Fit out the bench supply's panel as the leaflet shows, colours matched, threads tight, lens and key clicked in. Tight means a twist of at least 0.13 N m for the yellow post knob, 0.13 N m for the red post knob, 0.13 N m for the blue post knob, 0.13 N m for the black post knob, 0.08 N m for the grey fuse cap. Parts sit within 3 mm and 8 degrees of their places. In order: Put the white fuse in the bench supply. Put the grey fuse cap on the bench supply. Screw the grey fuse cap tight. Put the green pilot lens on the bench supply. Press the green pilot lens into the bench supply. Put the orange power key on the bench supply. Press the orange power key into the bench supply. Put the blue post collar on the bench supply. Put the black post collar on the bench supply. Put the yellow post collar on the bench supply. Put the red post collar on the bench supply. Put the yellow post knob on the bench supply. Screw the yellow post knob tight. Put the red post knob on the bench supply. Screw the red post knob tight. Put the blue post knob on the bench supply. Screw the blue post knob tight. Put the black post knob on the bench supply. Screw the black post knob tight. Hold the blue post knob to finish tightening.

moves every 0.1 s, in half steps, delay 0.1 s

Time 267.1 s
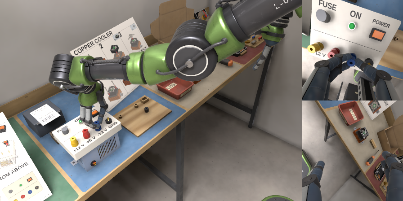C539 R593622470455581538479449583126t500425646i512574647m488574647e677593409 L447639395494599489548512587008t500513645i512488645m488487646e523562362

L498500501481376506500t500503500i500497500m500497500
L498500501484360502500t500503500i500495500m500496500
L496498501490356502500t500502499m500497500
L496498500494354502500t500501499i500499500
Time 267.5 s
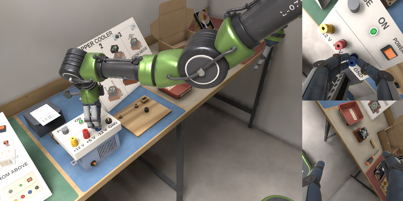C539 R593622470455581538479449583126t500425646i512574647m488574647e677593410 L446639395505597478482523596017t500518646i512484645m488484646e528567363

L497498499499354503500
L499498498501362502500
L500496500501400504500
L501496502501442504500
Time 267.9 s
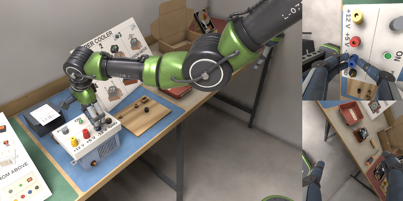C539 R593622470455581538479449583126t500425646i512574647m488574647e677593410 L446640394518597485426523563017t500518645i512485645m488484646e530569363

L503498501501476502500t500501500i500499500
Li500498501m500499501
Li500497501m500498501
Lt500501501
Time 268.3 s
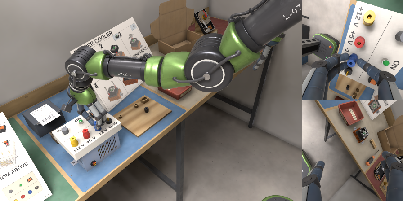C539 R593622470455581538479449583126t500425646i512574647m488574647e677593410 L446640395519597488416522550020t500519645i512482646m488482647e531569364

Lt500497500i500503500m500504500
L504496500500502500500t500496500i500504500m500505500
L504496500500504500500t500495500m500505500
L503496501500508500500t500496500i500504500m500505500
L503496501500512500500t500496500i500504500m500505500
